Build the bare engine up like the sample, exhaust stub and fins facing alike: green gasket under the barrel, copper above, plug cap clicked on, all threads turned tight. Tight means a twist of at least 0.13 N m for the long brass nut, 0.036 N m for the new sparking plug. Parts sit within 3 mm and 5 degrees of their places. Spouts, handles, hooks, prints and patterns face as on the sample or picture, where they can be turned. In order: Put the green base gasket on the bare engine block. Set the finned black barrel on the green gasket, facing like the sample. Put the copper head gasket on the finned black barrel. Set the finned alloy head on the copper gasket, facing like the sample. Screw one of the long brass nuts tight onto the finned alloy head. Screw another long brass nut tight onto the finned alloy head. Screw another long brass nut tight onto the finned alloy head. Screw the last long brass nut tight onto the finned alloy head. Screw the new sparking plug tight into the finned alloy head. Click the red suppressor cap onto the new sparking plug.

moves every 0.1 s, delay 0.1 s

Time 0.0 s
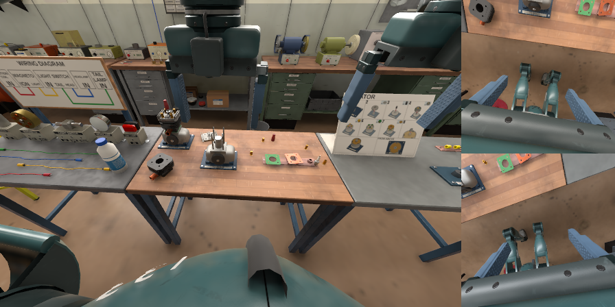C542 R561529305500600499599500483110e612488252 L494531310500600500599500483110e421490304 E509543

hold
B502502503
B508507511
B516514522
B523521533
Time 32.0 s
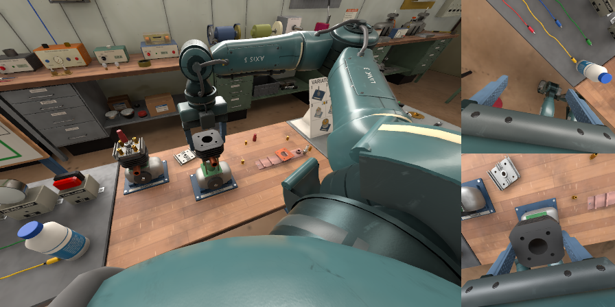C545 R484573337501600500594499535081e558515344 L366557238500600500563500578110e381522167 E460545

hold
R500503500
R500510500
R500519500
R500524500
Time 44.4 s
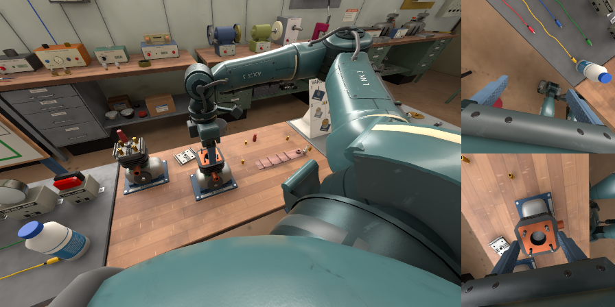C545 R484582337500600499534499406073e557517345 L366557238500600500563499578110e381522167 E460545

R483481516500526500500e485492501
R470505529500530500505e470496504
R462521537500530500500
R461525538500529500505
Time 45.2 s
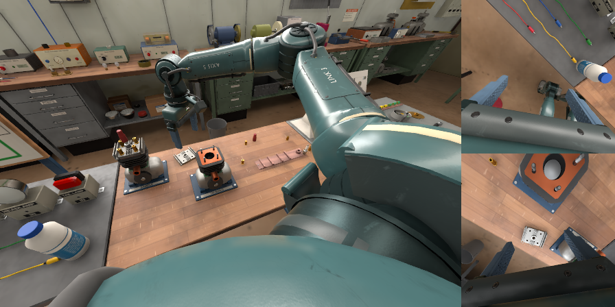C545 R461585359500600499461499408096e534517346 L366557238500600500563500578110e381522167 E460545

R478540521500527500500
R489543511500524500500
R497534504501517500500
R500522501501510501500
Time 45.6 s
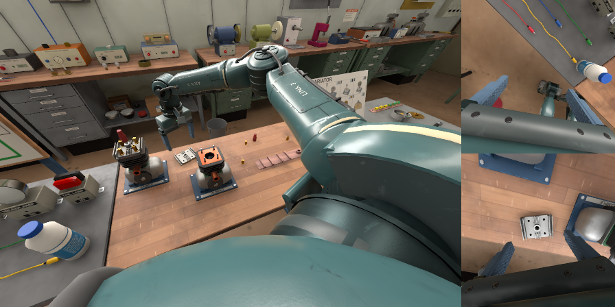C545 R452601369500600499429499430096e520526346 L366557238500600500563500578110e381522167 E460545

R500511500501505501500
hold
hold
hold
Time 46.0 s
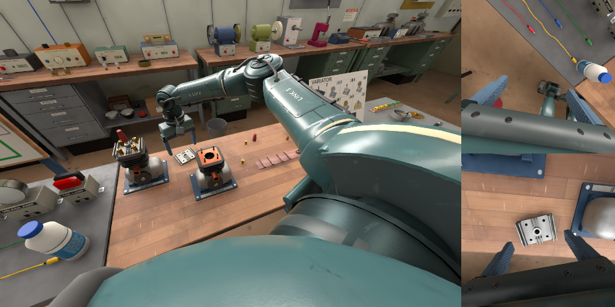C545 R452607369500600500422500438096e520529346 L366557238500600500563499578110e381522167 E460545

R501504500
R501508500
R501515500
R501519501
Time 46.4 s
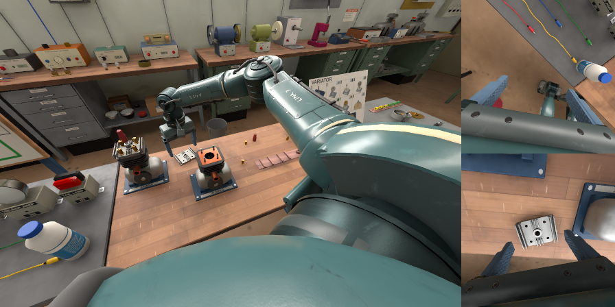C545 R452609369500600500422500437096e520529346 L366557238500600500563499578110e381522167 E460545

R501520500
R500518500
R500514500
R500511500
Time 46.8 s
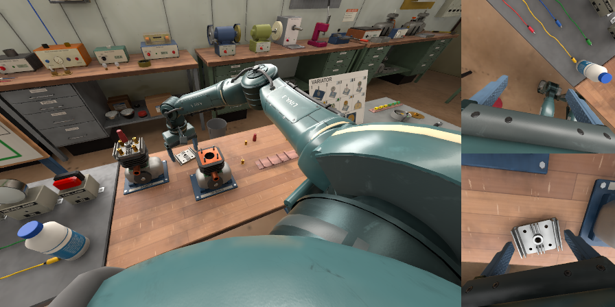C545 R452617369500600500422500437096e519534346 L366557238500600500563499578110e381522167 E460545

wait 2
R500500500
hold
R500500500500500499494
hold
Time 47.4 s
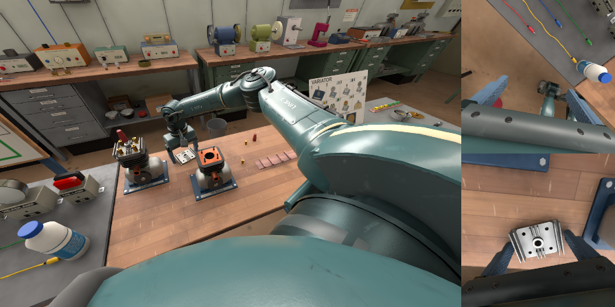C545 R452619369500600500422500437096e518535345 L366557238500600500563499578110e381522167 E460545

R500500500
R501500500500500500494
hold
R500500500500500500494
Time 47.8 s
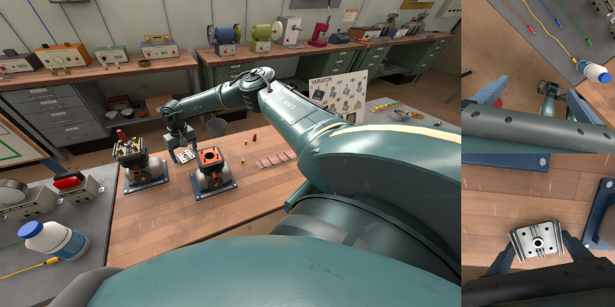C545 R453619369500600500422500437084e518535345 L366557238500600500563499578110e381522167 E460545

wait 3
R500500500500500500494
hold
hold
R500495500e500493500
R500487500500501500500
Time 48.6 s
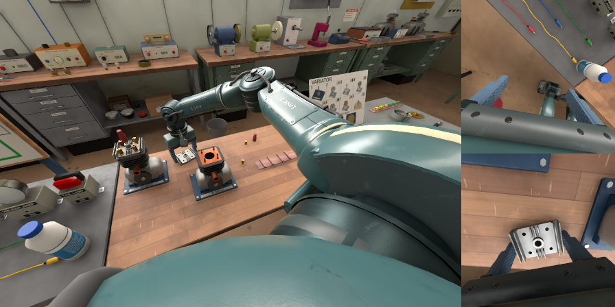C545 R453619369500600500422500437082e518535345 L366557238500600500563499578110e381522167 E460545

R499473500500503500500
R500462499499506500500
R502453494499508500500
R504451487500509500500
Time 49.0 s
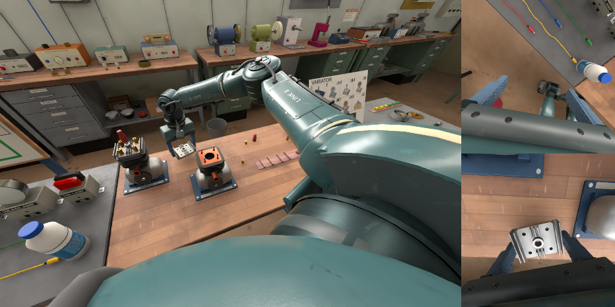C545 R453607369500600500419500442082e519530346 L366557238500600500563499578110e381522167 E460545

R508455476500509499500
R510460467500509499500
R511464462499509500500
R512466461499508500500
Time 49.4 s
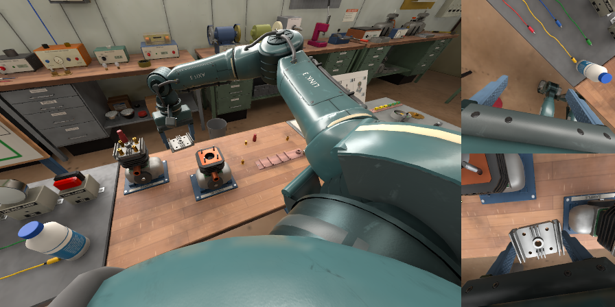C545 R456589358501600500412501453082e526518346 L366557238500600500563499578110e381522167 E460545

R511470464499507499500e514479496
R510473468500507499500e510480495
R507481477500505499500e507486496
R504488485499503500500e503491497
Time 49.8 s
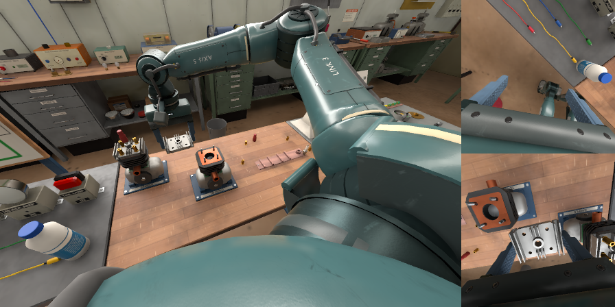C545 R460577344501600500407501463082e533509344 L366557238500600500563499578110e381522167 E460545

R502495494e502497499
R501498498
R500499500500500500500
hold
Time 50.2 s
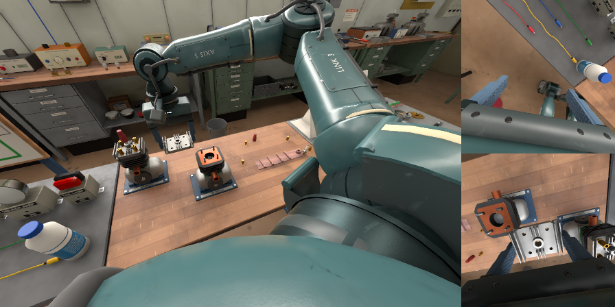C545 R460575341501600499407501465082e534507344 L366557238500600500563499578110e381522167 E460545

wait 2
R505500499
R511500498
R518501497
R522501496
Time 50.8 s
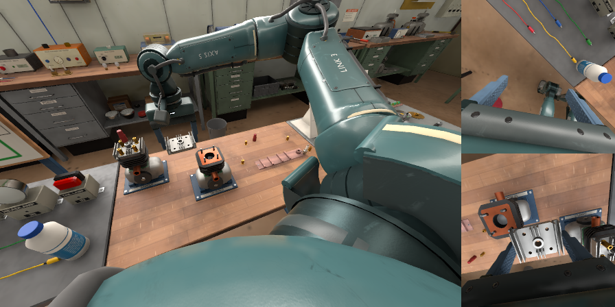C545 R463575341501600499407500464082e536507344 L366557238500600500563499578110e381522167 E460545

R525501496
R525501496
R525502496
R525501496
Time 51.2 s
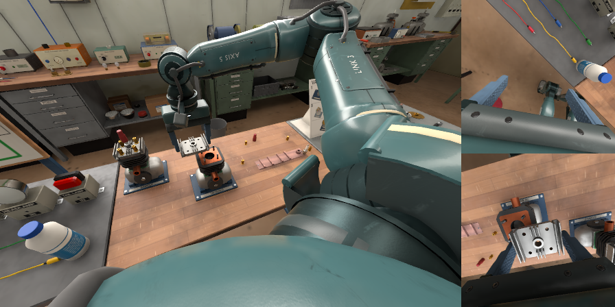C545 R473576339501600499407500464082e546508344 L366557238500600500563499578110e381522167 E460545

R525501497501501500500
R522502497
R514506498
R506508499
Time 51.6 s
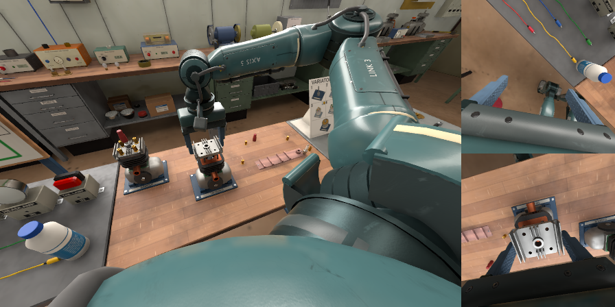C545 R483577337500600500406500465082e556510343 L366557238500600500563499578110e381522167 E460545

R501510499
R500511500
R499511500
R500509500
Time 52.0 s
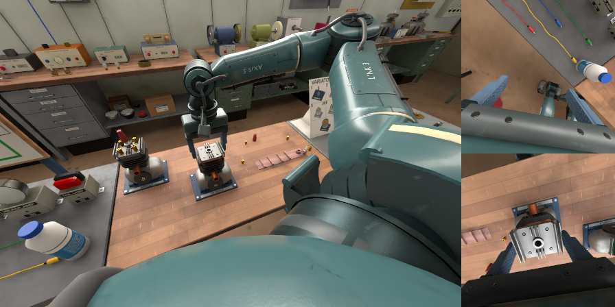C545 R484582337501600500406501465082e557512343 L366557238500600500563499578110e381522167 E460545

R500505500
hold
hold
R500502501500500499510
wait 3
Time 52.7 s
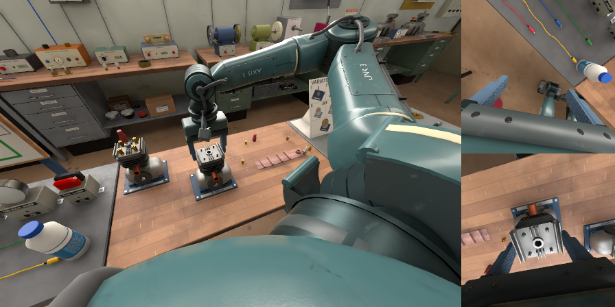C545 R484583337501600500406501465082e556513344 L366557238500600500563499578110e381522167 E460545

hold
hold
R500496499e500495499
R500490499e501493498
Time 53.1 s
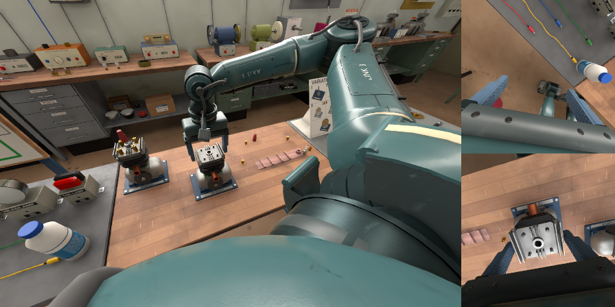C545 R484584337501600500406501465092e556513344 L366557238500600500563499578110e381522167 E460545

R501478500500495500494e504490496
R502465501500487500500
R513467505500479500490
R532485512500472500500
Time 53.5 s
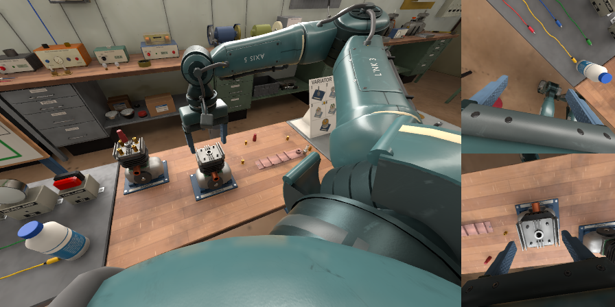C545 R484573338501600500411501454081e558509342 L366557238500600500563499578110e381522167 E460545

R546503519500470500494
R552513522500471500500
R552516521500472499494
R552517520500472499500
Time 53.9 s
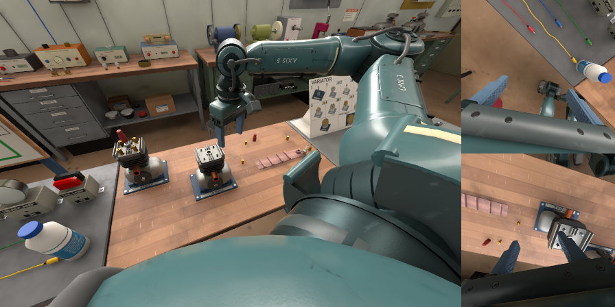C545 R503574345500600500437500422068e575517338 L366557238500600500563499578110e381522167 E460545

R552517521500472499494
R552517521500472500500
R552517521500472500494
R552517521501472499500
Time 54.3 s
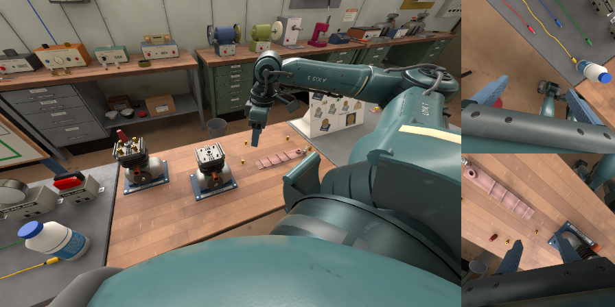C545 R525581353500600499473499404056e593530327 L366557238500600500563499578110e381522167 E460545

R551517521501472499494e522524472
R552517521500472499500e519525473
R551517521500472500494e515522475
R551517521501472500500
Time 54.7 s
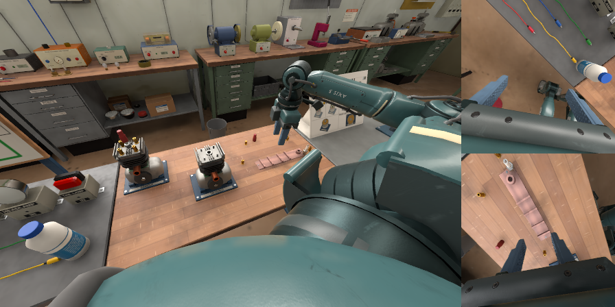C545 R547589361500600499512499401044e603541315 L366557238500600500563499578110e381522167 E460545

R552517521501472499494
R552516521501472499500
R551516521500472499494
R551516522501471499500e503503494
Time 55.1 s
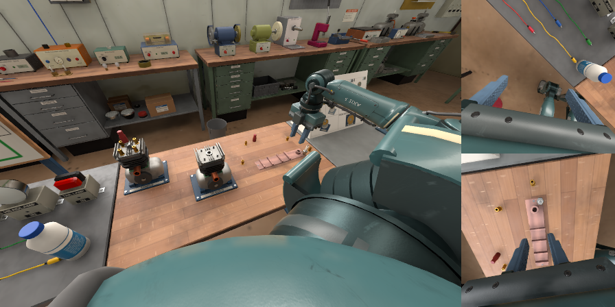C545 R568596370500600500549500413032e607546307 L366557238500600500563499578110e381522167 E460545

R548516520501473500495e501505497
R543516518500475500500
R532516514501479499500
R516515507501486499500
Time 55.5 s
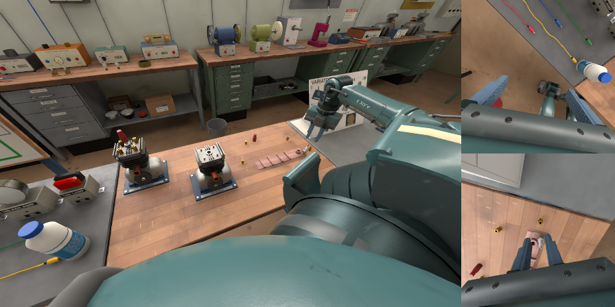C545 R588603377500600499578500437025e608547305 L366557238500600500563499578110e381522167 E460545

R504511502500492500500
hold
R499501501
R499500500
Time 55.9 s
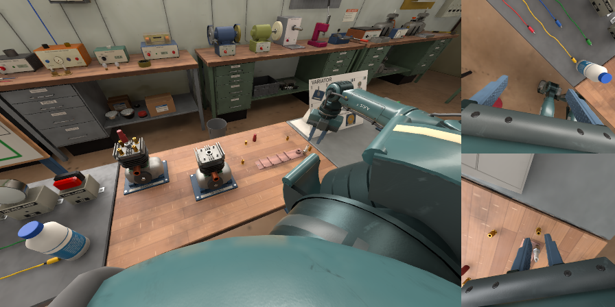C545 R590606378500600499584500445025e608546306 L366557238500600500563499578110e381522167 E460545

hold
hold
R500502500500506500500
R500505500500514500500
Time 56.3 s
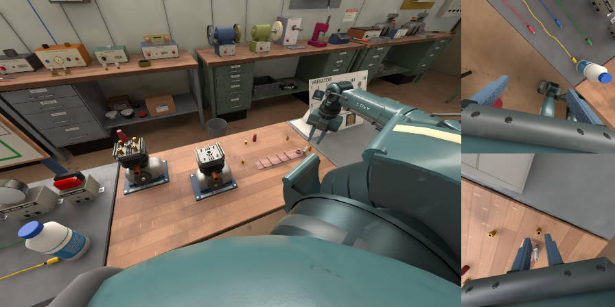C545 R590606378500600500583500445025e608546306 L366557238500600500563499578110e381522167 E460545

R501509499500526500500e500504499
R501513499500536500500e500505498
R500516500500540500500e499504500
R500517500500538500500e499502501
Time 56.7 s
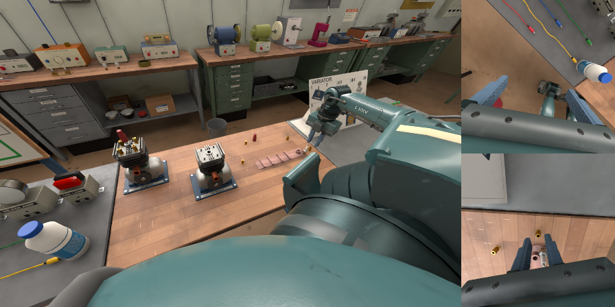C545 R591611378500600500555500416025e608547306 L366557238500600500563499578110e381522167 E460545

R500514500500529500500
R500510500500518500500
R500505500
R500502500500502500500
